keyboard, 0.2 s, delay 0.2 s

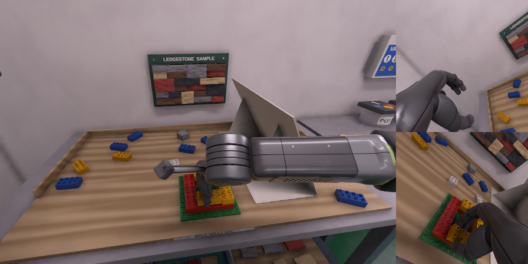R 16 362 319, -1 100 1, -11 -1 99, 27, tips 15 25 124, 24 67 125, 6 67 125, -10 42 56, -22 42 51. L -357 66 286, -17 85 50, 27 52 -81, 51, tips 15 -14 124, 24 -79 125, 7 -79 126, -10 -40 66, -21 -39 59. Base. Camera 426, 0 48 88, 100 1 0

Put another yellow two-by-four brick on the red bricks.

R> r1 x1 thumb -1 -15 3 index 1 9 2 middle 1 8 3 ring 0 -1 -1
